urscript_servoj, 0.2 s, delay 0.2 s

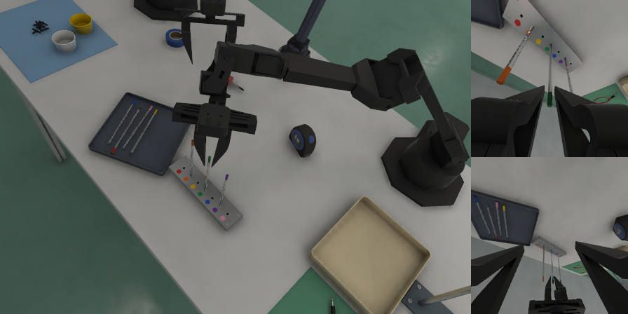R joints 62 3 104 -15 43 27, 311 -78 168, 40 37 -84, -68 74 0, 66. L joints 50 47 36 -30 93 81, 501 96 146, 42 28 -87, -55 84 0, 13. Camera 785 295 713, -48 -25 -84, -63 77 14
servoj([1.0783, 0.0455, 1.8152, -0.2609, 0.7547, 0.4763]) # right
rq_move(1) # right
servoj([0.8787, 0.8223, 0.6338, -0.5193, 1.6187, 1.4154]) # left
rq_move(206) # left

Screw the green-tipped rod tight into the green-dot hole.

servoj([0.8807, 0.8369, 0.6045, -0.5236, 1.6461, 1.4311]) # left
rq_move(227) # left
